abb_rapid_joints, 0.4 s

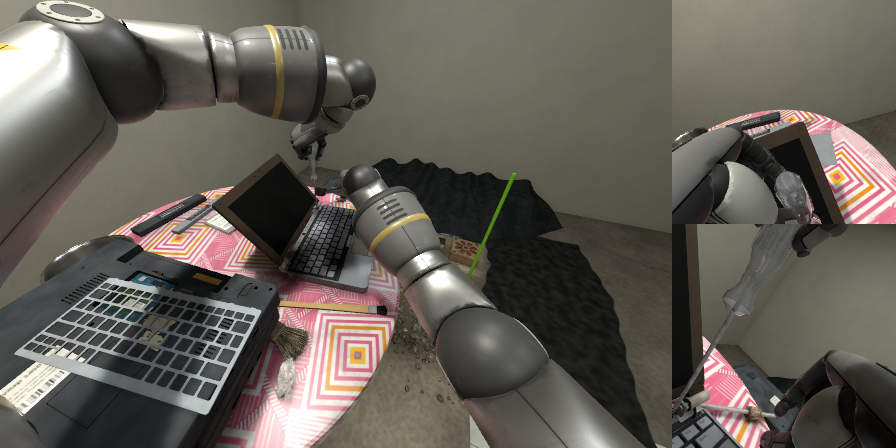R joints 114 -19 -45 47 9 -45 33, 916 237 67, 32 28 -90, 85 34 41, 7, tips 13 25 105, 13 53 106, 6 37 62, -8 34 55, -18 33 50. L joints -15 148 64 76 73 -103 150, 864 301 184, 35 13 -93, 28 -96 -2, 8, tips 15 -24 104, 15 -51 105, 5 -38 52, -9 -36 47, -18 -35 43. Torso joints 6. Camera 412 35 387, 72 32 -61, 40 -91 0
T_ROB_R: MoveAbsJ [114.1,-19.0,-44.7,47.0,8.7,-44.8,33.3], vmax, fine, tool0;
T_ROB_R: g_MoveTo 7.2;
T_ROB_R: Set_thumb [12.7,25.2,104.6];
T_ROB_R: Set_index [12.9,53.1,105.7];
T_ROB_R: Set_middle [5.6,36.8,61.9];
T_ROB_R: Set_ring [-8.4,34.2,55.2];
T_ROB_R: Set_little [-18.1,33.1,50.1];
T_ROB_L: MoveAbsJ [-14.9,147.6,64.5,76.3,73.0,-103.1,149.7], vmax, fine, tool0;
T_ROB_L: g_MoveTo 7.7;
T_ROB_L: Set_thumb [15.5,-24.3,103.9];
T_ROB_L: Set_index [14.7,-50.8,105.4];
T_ROB_L: Set_middle [5.5,-38.3,52.3];
T_ROB_L: Set_ring [-8.7,-36.1,47.2];
T_ROB_L: Set_little [-18.3,-34.7,43.0];
Set_torso [5.9];

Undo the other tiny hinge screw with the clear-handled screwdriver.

T_ROB_R: MoveAbsJ [114.1,-19.1,-44.7,46.8,8.7,-44.7,33.3], vmax, fine, tool0;
T_ROB_R: g_MoveTo 7.0;
T_ROB_R: Set_thumb [13.0,25.8,104.2];
T_ROB_R: Set_index [12.7,53.3,105.8];
T_ROB_R: Set_middle [5.6,36.7,61.9];
T_ROB_R: Set_little [-17.9,33.2,50.2];
T_ROB_L: MoveAbsJ [-12.3,141.4,63.1,86.0,67.8,-94.0,139.4], vmax, fine, tool0;
T_ROB_L: g_MoveTo 0.0;
T_ROB_L: Set_thumb [20.5,-42.3,97.9];
T_ROB_L: Set_index [16.3,-33.5,98.3];
T_ROB_L: Set_middle [5.4,-38.3,52.3];
T_ROB_L: Set_ring [-9.0,-35.5,46.9];
T_ROB_L: Set_little [-17.8,-34.0,43.8];
